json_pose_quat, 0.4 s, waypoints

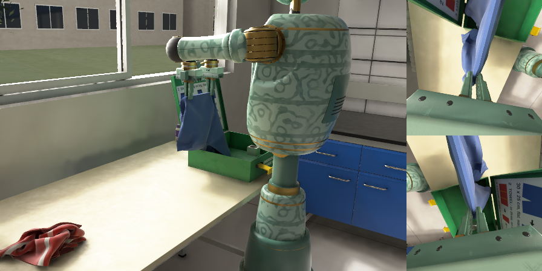R 473 -170 380, -1 1 -100, 100 -2 -1, 10. L 478 -3 383, 0 0 -100, -100 2 0, 10. Base. Camera -548 1385 684, 54 -80 -27, -82 -57 3
{"right": {"position": [0.473, -0.170, 0.380], "rotation": [0.005, -0.714, -0.700, 0.001], "gripper": 0.010}, "left": {"position": [0.478, -0.003, 0.383], "rotation": [0.001, 0.701, -0.713, 0.001], "gripper": 0.010}, "base": [0.000, 0.000, 0.000]}

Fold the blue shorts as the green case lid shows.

{"right": {"position": [0.472, -0.170, 0.381], "rotation": [0.003, -0.714, -0.700, 0.002], "gripper": 0.005}, "left": {"position": [0.477, -0.002, 0.382], "rotation": [0.000, 0.701, -0.713, 0.001], "gripper": 0.005}, "base": [0.011, 0.097, -0.001]}
